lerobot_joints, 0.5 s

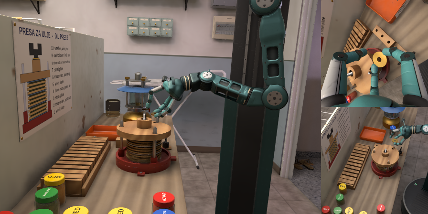R joints 98 -17 123 51 -37 130, 126 -386 142, 22 -63 -75, -28 69 -66, 45, tips 0 -29 152, 27 16 152, -28 16 152. Torso joints 739. Base. Camera 1172 -85 374, -95 -25 -20, -26 96 4
{"j1.pos": 97.6, "j2.pos": -17.1, "j3.pos": 123.1, "j4.pos": 51.0, "j5.pos": -37.1, "j6.pos": 130.0, "grip.pos": 31, "thumb_x.pos": 0.0, "thumb_y.pos": -29.4, "thumb_z.pos": 151.7, "index_x.pos": 27.1, "index_y.pos": 15.6, "index_z.pos": 152.1, "middle_x.pos": -27.6, "middle_y.pos": 15.9, "middle_z.pos": 151.9, "t1.pos": 738.7, "forward.pos": 0.0, "left.pos": 0.0, "turn_left.pos": 0.0}

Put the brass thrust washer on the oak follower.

{"j1.pos": 79.4, "j2.pos": -10.6, "j3.pos": 131.0, "j4.pos": 30.2, "j5.pos": -43.9, "j6.pos": 153.6, "grip.pos": 20, "thumb_x.pos": 0.0, "thumb_y.pos": -29.2, "thumb_z.pos": 151.6, "index_x.pos": 22.7, "index_y.pos": 13.0, "index_z.pos": 150.7, "middle_x.pos": -23.6, "middle_y.pos": 12.9, "middle_z.pos": 150.6, "t1.pos": 738.7, "forward.pos": 0.0, "left.pos": 0.0, "turn_left.pos": 0.0}
